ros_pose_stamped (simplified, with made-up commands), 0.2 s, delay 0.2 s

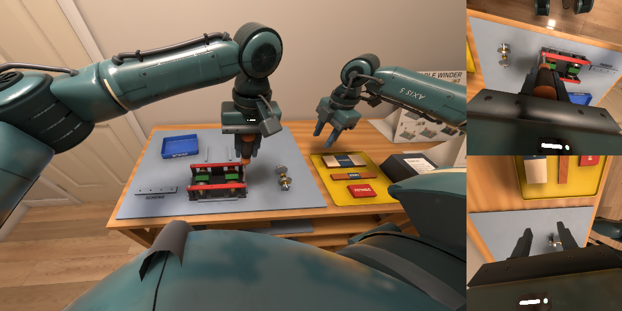R 389 -430 159, 0 0 -100, -100 8 0, 50. L 349 -138 227, 0 0 -100, 28 96 0, 29. Base. Head -18 47. Camera 105 -25 498, 65 -21 -73, -31 -95 0
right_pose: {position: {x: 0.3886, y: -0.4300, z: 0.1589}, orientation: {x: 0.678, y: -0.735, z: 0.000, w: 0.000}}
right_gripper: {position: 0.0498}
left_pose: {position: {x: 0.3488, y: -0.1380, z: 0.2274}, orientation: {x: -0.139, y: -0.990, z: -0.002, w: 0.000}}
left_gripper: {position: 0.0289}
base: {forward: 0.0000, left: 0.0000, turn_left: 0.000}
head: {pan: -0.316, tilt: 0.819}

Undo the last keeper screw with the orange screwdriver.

right_pose: {position: {x: 0.3884, y: -0.4301, z: 0.1588}, orientation: {x: 0.678, y: -0.735, z: -0.001, w: 0.001}}
left_pose: {position: {x: 0.3490, y: -0.1382, z: 0.2198}, orientation: {x: -0.335, y: -0.942, z: -0.003, w: 0.003}}
left_gripper: {position: 0.0000}
base: {forward: -0.0002, left: 0.0000, turn_left: 0.000}
head: {pan: -0.314, tilt: 0.819}
